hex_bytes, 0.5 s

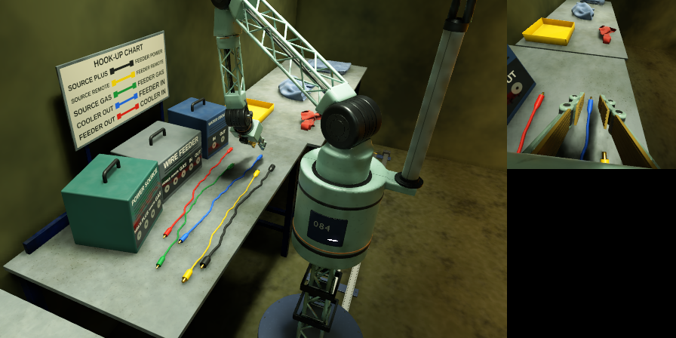R 59 908 1680, 29 72 63, 91 0 -42, 38. Base. Camera 1006, 2 53 85, 100 -4 0

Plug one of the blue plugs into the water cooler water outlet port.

73A802926800800800C8E800800800
